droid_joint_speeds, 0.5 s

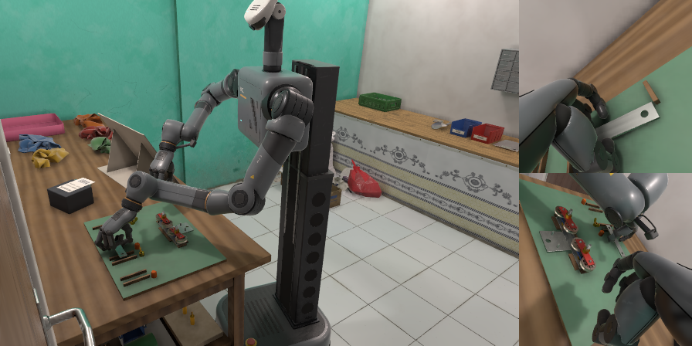R joints 8 73 -46 137 39 -43 19, 408 -147 877, 0 0 -100, 66 75 0, 12, tips 17 26 108, 26 66 109, 6 43 75, -13 40 66. L joints 26 12 -46 78 -11 -81 74, 600 84 795, -2 10 -100, -92 -40 -2, 16, tips 17 -24 108, 26 -69 109, 6 -44 75, -13 -40 66. Torso joints 697. Base. Camera 569 1180 1511, -35 -85 -40, -93 37 3

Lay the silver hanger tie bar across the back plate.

[0.00, 0.00, 0.00, 0.00, 0.00, 0.00, 0.00, 0.87, 0.000, 0.000, 0.000, 0.000, 0.000, 0.000, 0.000, 0.000, 0.000, 0.000, 0.000, 0.000, 0.00, 0.00, 0.00, 0.00, 0.00, 0.01, 0.00, 0.91, 0.000, -0.007, 0.000, -0.002, 0.013, 0.001, 0.000, 0.000, 0.000, 0.000, 0.000, 0.000, 0.000, 0.000, 0.000, 0.000]
